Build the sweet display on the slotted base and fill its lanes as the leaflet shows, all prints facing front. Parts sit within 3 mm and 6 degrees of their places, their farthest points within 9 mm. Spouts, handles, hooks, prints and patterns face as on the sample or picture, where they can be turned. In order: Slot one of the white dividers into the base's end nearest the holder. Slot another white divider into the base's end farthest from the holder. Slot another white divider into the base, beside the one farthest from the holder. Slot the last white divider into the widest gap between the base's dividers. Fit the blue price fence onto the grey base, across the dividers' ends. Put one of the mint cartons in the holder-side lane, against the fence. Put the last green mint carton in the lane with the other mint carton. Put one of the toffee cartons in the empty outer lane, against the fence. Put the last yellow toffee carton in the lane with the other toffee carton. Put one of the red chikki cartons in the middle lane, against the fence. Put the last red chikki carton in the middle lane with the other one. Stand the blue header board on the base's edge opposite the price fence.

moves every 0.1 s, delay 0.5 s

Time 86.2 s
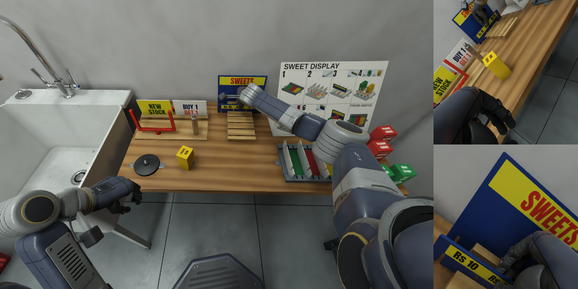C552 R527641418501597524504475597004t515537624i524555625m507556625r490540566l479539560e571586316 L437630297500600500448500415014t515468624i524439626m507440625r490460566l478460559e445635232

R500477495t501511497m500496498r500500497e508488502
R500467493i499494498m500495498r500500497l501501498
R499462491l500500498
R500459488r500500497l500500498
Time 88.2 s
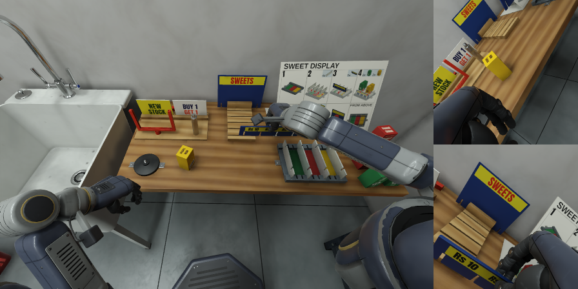C552 R548616356501598519503481598000t515538624i523553625m506553625r490543555l478542551e612580282 L437630297500600500448500415014t515468624i524439626m507440625r490460566l478460559e444635232

R526505487499500499500e499487472
R520504490e502470484
R519504490499500500500e504439493 Le500500501
R519505489e501431498
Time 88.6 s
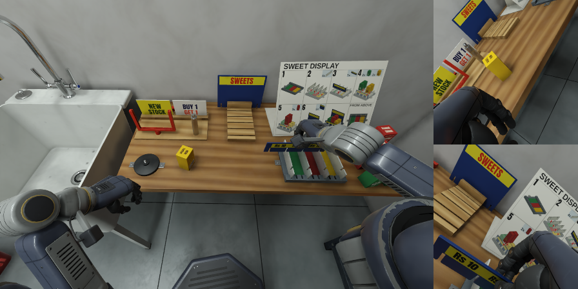C552 R569620342501599517502483598000t515538624i523553625m506553625r490543555l478542551e620578251 L437629297500600500448500415014t515468624i524439626m507440625r490460566l478460559e444635233

R518509490e497452501
R514511492499500500500e498475500
R507507495e499490501
Re500497501
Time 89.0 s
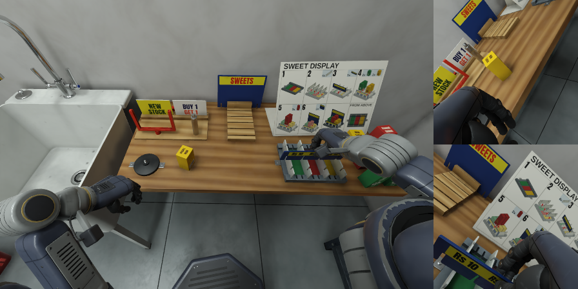C552 R581623336501599516502484599000t515538624i523553625m506553625r490543555l478542551e620570235 L437629297500600500448500415014t515468624i524439626m507440625r490460566l478460559e444635233

hold
hold
hold
hold
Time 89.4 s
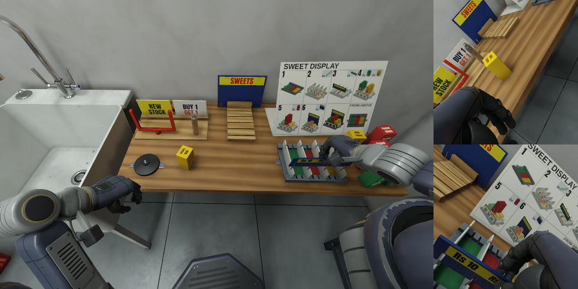C552 R589627332501599514502486599000t515538624i523553625m506553625r490543555l478542551e620549235 L437630297500600500448500415014t515468624i524439626m507440625r490460566l478460559e444635233

R499499500498502499500
R498500501496504499500
R498501501497503499500
R499501500
R500502499
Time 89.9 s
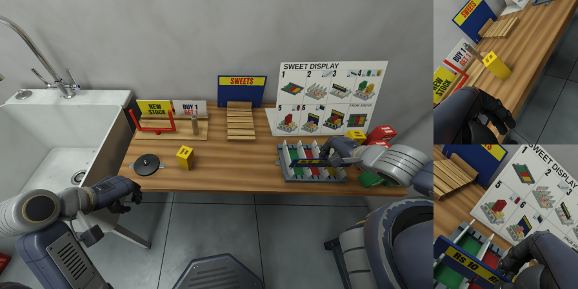C552 R589628332501599514502486599000t515538624i523553625m506553625r490543555l478542551e620548235 L437630297500600500448500415014t515468624i524439626m507440625r490460566l478460559e444635233

R500504499
R499507499
R499509499
R500509499
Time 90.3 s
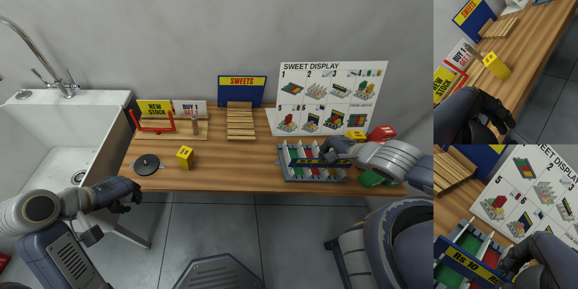C552 R588628333503599510506490599000t515538624i523553625m506553625r490543555l478542551e620548238 L437630297500600500448500415014t515468624i524439626m507440625r490460566l478460559e444635232

R500508498
R499507498
R499505499e501501502
R499504499e500502503
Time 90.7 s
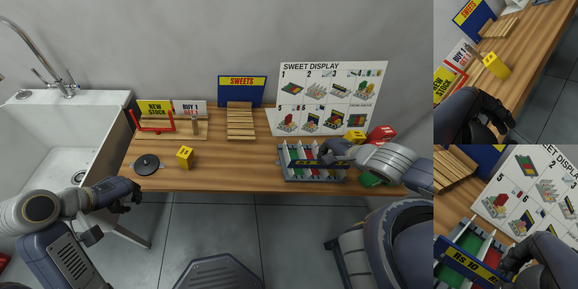C552 R588631333503599510506490599000t515538624i523553625m506553625r490543555l478542551e621551238 L437630297500600500448500415014t515468624i524439626m507440625r490460566l478460559e444635233

R499505499
R500506499
R500508499
R499509499
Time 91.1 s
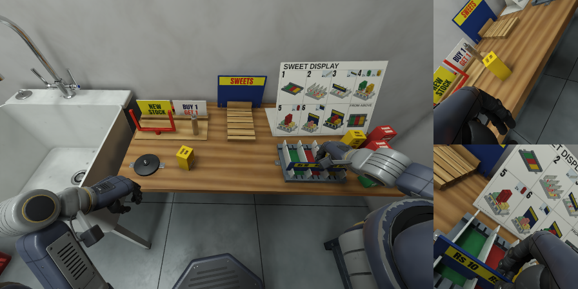C552 R588635333503599510506490599000t515538624i523553625m506554625r490543555l478542551e621556238 L437630297500600500448500415014t515468624i524439626m507440625r490460566l478460559e444635233

R499508499
R499505498
hold
hold
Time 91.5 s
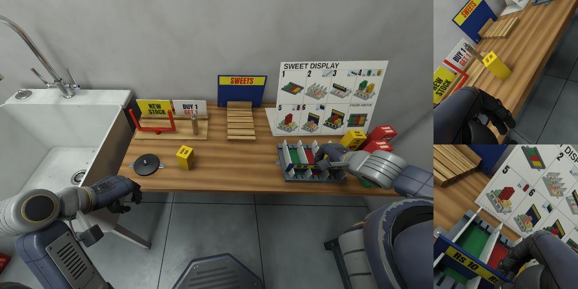C552 R588637333503599510506490599000t515538624i523553625m506554625r490543555l478542551e621558238 L437629297500600500448500415014t515468624i524439626m507440625r490460566l478460559e444635233

R500500499
hold
Rt500508497i499496498m500497498
Rt500503499i500499499m500499499
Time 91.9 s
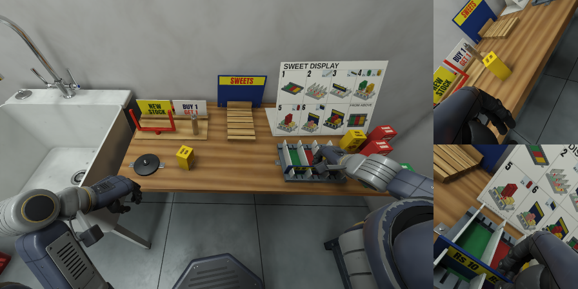C552 R588641333503599510506490599000t515539624i523553625m506553625r490543555l478542551e621562238 L437629297500600500448500415014t515468624i524439626m507440625r490460566l478460559e444635233

R500499499t500499500i500501500m500501500
Rt500498500i500502500m500502500
Rt500496500i500503500m500503500
Rt500496500i500504500m500504500
R499497499t500488500i500513500m500512500r500498504l500499504
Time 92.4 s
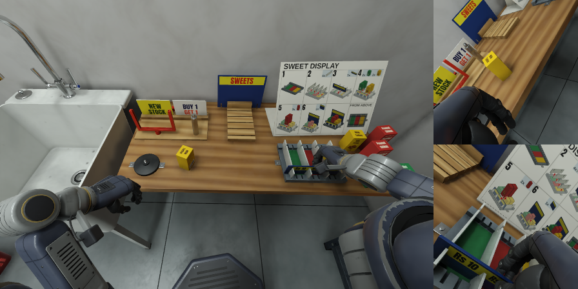C552 R588641333503599510506490599000t515538624i523553625m506554625r490543555l478542551e621562238 L437630297500600500448500415014t515468624i524439626m507440625r490460566l478460559e444635233

R501488499500501500500t500481500i500520500m500519500r500499503l500499503
R505477498500503500500t500476500i500525500m500525500r500498507l501498506
R517468497499511500500t500481500i500520500m500520500r500499504l500500503
R531463497499520501500i500512500l500500503e495468493
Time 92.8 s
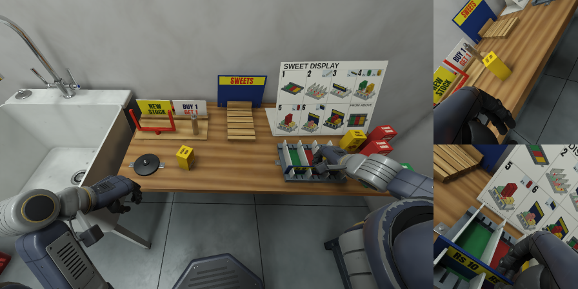C552 R589641333503599510506490599006t515535624i523556625m507556625r490543555l478542551e621561238 L437630297500600500448500415014t515468624i524439626m507440625r490460566l478460559e444635233

R541464497499527501500r500500502l500500502
R548468497498531501500
R551473496498532501500r500500502
R553479496499533501500r500500502l501500501
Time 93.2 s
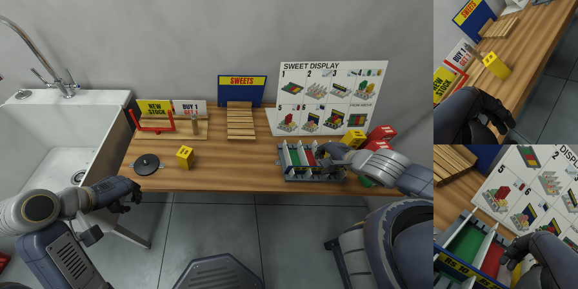C552 R590636333503599510508490599043t515518624i523575625m507575625r490541560l478540554e621556238 L437629297500600500448500415014t515468624i524439626m507440625r490460566l478460559e444635233

R553488496499534502500
R553496496499534502500
R553505496499533501500r500500501l500499501e504505521
R552512496499533501500e504506525
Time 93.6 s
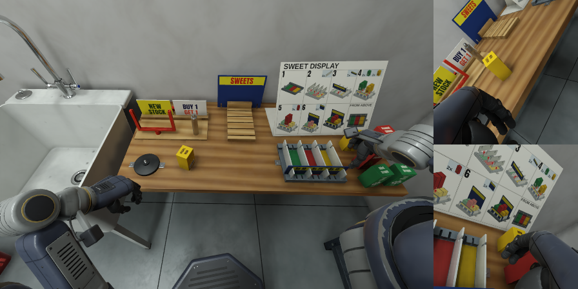C552 R610619331504600505551493586065t514507624i524587625m507587625r490541564l478540558e619545235 L437630297500600500448500415014t515468624i524439626m507440625r490460566l478460559e444635233

R547516496500530502500
R541517496500526501500
R529516496500518500500
R515514497500510500500
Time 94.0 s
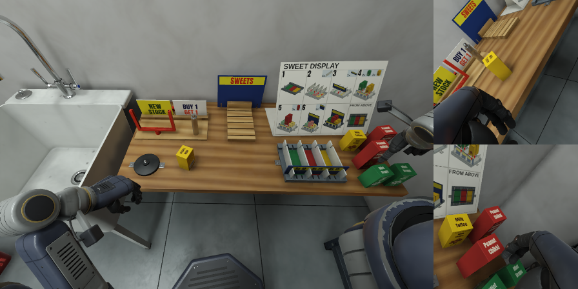C552 R634615329503600502587497549066t514506624i524587625m507587625r490541565l479540559e620544238 L437630297500600500448500415014t515468624i524439626m507440625r490460566l478460559e444635233

R506508498
R501502499500501499500
hold
hold
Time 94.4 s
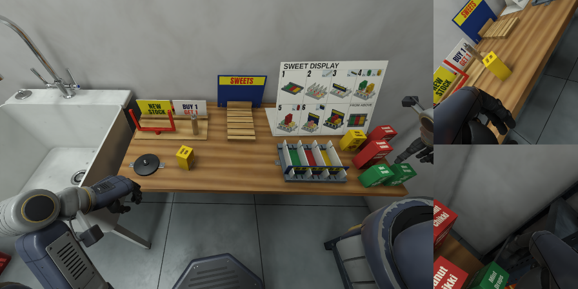C552 R654623328500600500600500508066t514506624i524587625m507587625r490540566l479539560e621549248 L437629297500600500448500415014t515468624i524439626m507440625r490460566l478460559e444635233

hold
hold
R499499499500500500500
R499498499
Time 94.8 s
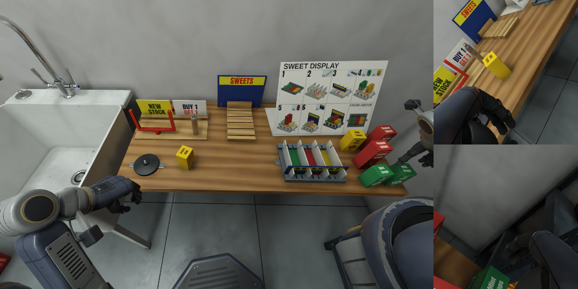C552 R657626327500600500600500502066t514506624i524587625m507587625r490540566l479539560e622553251 L437629297500600500448500415014t515468624i524439626m507440625r490460566l478460559e444635233

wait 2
R499499499
hold
R499503499
R498509499e500502503
R498514500
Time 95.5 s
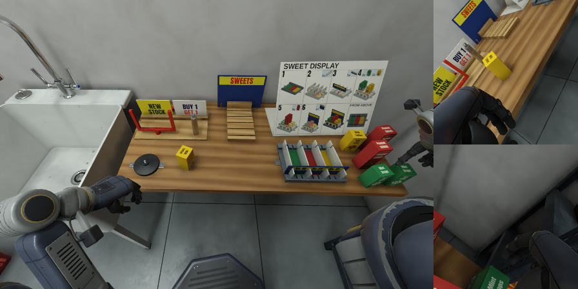C552 R657626327500600500600500502066t514506624i524587625m507587625r490540566l479539560e622553251 L437630297500600500448500415014t515468624i524439626m507440625r490460566l478460559e444635233

R499518500
R499519499
R499515498
R500509498
R500503499
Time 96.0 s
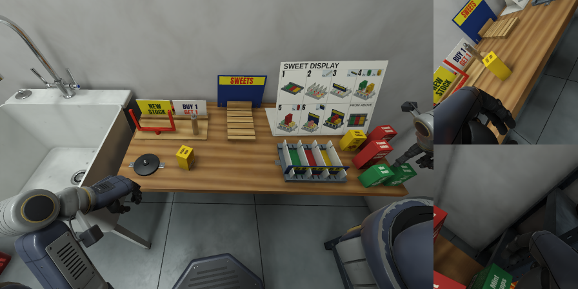C552 R657628328500600500600500502066t514506624i524587625m507587625r490540566l479539560e622553251 L437629297500600500448500415014t515468624i524439626m507440625r490460566l478460559e444635233

Rt501500500
hold
R499499499
Rt500505500i500494500m500495500
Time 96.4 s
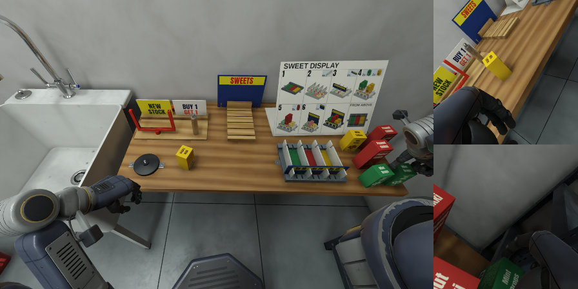C552 R657636327500600500600500502065t514507624i524587625m507587625r490540566l479539560e622558252 L437629297500600500448500415014t515468624i524439626m507440625r490460566l478460559e444635233

R499500499
Rt500505500m500495500
Rt500504500i500495500m500495500
Rt500504500i500495500m500495500
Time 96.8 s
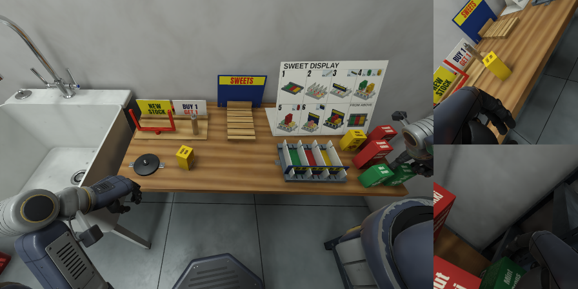C552 R657637328500600500600500502065t515507624i524587625m507587625r490540566l479539560e622559253 L437629297500600500448500415014t515468624i524439626m507440625r490460566l478460559e444635233

Rt500504500i500495500m500495500
Rt500504500i500495500m500495500
Rt500499500i501500500m500498500
Rt500504500i500499500
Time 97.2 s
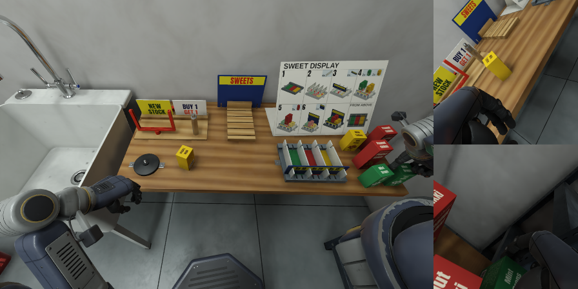C552 R657637328500600500600500502055t515512624i523581625m507582625r490540566l479539560e622559253 L437629297500600500448500415014t515468624i524439626m507440625r490460566l478460559e444635233

Rt500509499i500497500m500498499r500500497l500501498
R499493499t501513499i499495500m499496499l501500497
R499482499r500500497l501501497e500489500
R500471499t501512499i499493499m500493499r500500497l501501497e499482497 Le499499500
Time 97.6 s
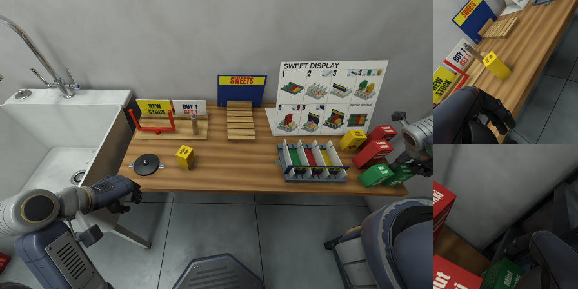C552 R657637328500600500600500502047t515514624i524576625m507577625r490540566l479539560e622559253 L437629297500600500448500415014t515468624i524439626m507440625r490460566l478460559e444635233

R500463498t500511498i500492498e498478496
R496459498r500500497l500500498 Le498502502
R492457499t500512498i500493499r500500497l500500498
R478465497
R458479494500501501500t501513498r500501497l500501498
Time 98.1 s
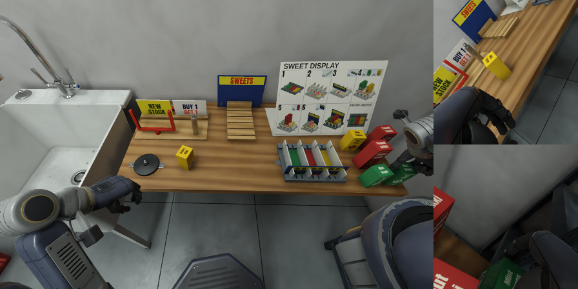C552 R656634328500600500600500502046t515516624i524577626m506577625r490540563l479539557e622557252 L437630297500600500447500415014t515468624i524439626m507440625r490460566l478460559e444635232

R444490493e498490499
R440498494500501500500e498491507
R439502497500501500500i499494499r499501499l500501498e498495516
R439504500e498499525
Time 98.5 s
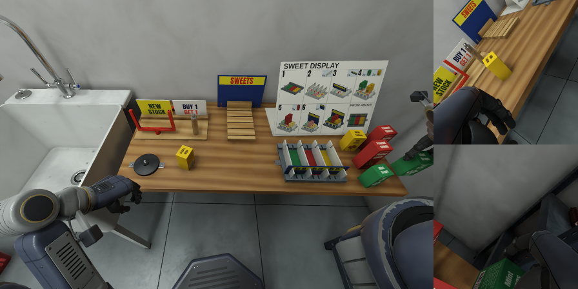C552 R655617327501600500600499502045t515515624i524575625m507576625r491540560l479540554e621547250 L437629297500600500448500415014t515468624i524439626m507440625r490460566l478460559e444635233

R439503506500501501500e497502535
R440503511500502501500m499494498r500501499e495505543
R441503516e490508551
R443503522e484509556
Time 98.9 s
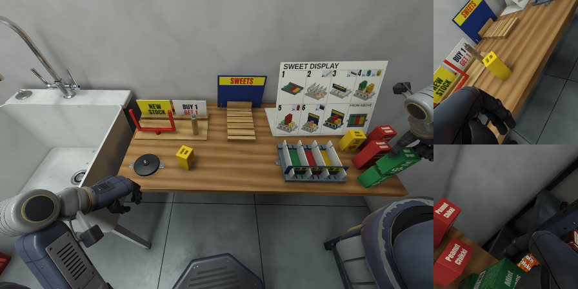C552 R633611326500600501600500501045t515516624i524575625m507576626r491541557l479541552e620542250 L437630297500600500448500415014t515468624i524439626m507440625r490460566l478460559e444635233

R445503525500501500500e479510557
R447505524e474509554
R456507520e473504544
R471511513e479501529
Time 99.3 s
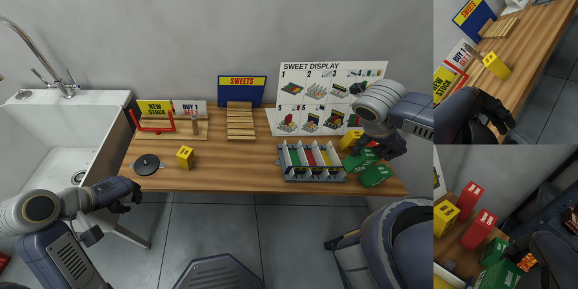C552 R607613328500600501600500499045t515516624i524576625m507576626r490542556l478542551e619542264 L437630297500600500447500415014t515468624i524439626m507440625r490460566l478460559e444635233

R486509506e488499515
R495504501500500501500e496499505
hold
hold
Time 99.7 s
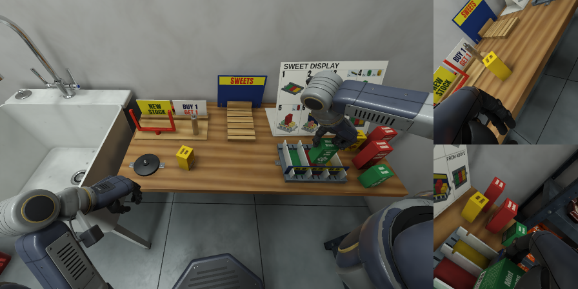C552 R583615339500600500600500497045t515516624i524576625m506576625r490543556l478542550e610546288 L437630297500600500448500415014t515468624i524439626m507440625r490460566l478460559e444635232

hold
R500505500499501499500
R500513500497501499500e493500508
R500521498e492498508
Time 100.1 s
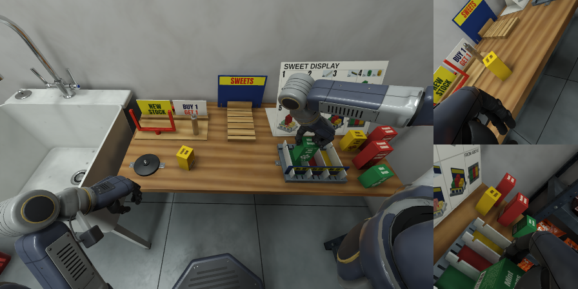C552 R575619343500600500600500497045t515516624i524576625m506576625r490543556l478542550e604546297 L437630297500600500448500415014t515468624i524439626m507440625r490460566l478460559e444635232

R499526496e495506507
R499525495e497513506
R499522496e499513504
R500515497
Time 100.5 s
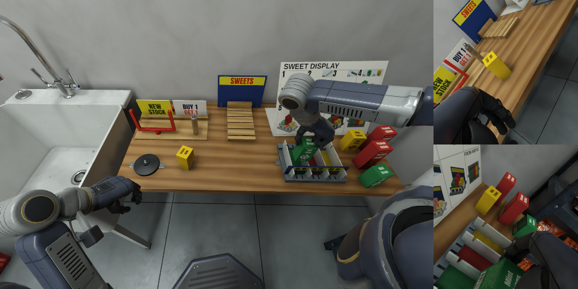C552 R575620343500600499600500497045t515516624i524576625m506576625r490543556l478542550e604547297 L437630297500600500448500415014t515468624i524439626m507440625r490460566l478460559e444635232

R500508499
R499503499
hold
hold
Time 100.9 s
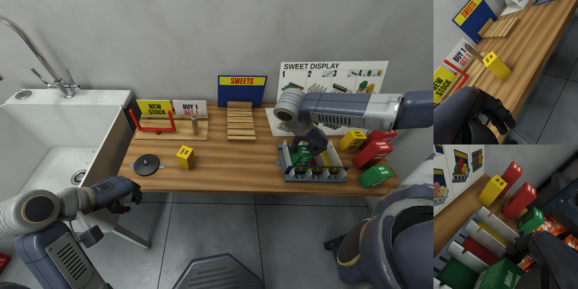C552 R575631342501600497600499496045t515516624i524576625m506576625r490543556l478542550e602549300 L437630297500600500448500415014t515468624i524439626m507440625r490460566l478460559e444635232

hold
Rt501506500i500497500m500497500
R500499499t500499500i500499500m500499500
Rt500498500i500501500m500501500
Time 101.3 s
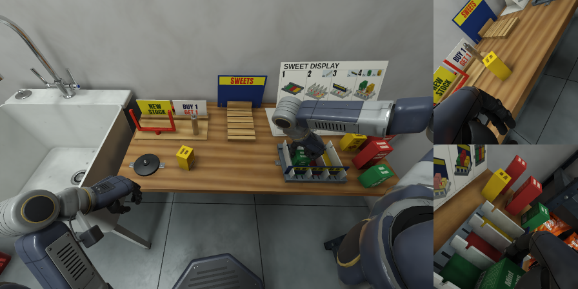C552 R575635342501600497600499496045t515516624i524576625m506576625r490543556l478542550e602552301 L437630297500600500448500415014t515468624i524439626m507440625r490460566l478460559e444635232

R499497499t500498500i500503500m500503500
R499489499t500497500i500504500m500504500
R500478499t500493500i500508500m500508500r500499502l500499501
R502467498t500491500i500511500m500511500r500497503l500498505
R507462497r500498506l500499504e510488486
R524470493500497500500r500499504l501498504e521496473
R543483488501495500500l501499504
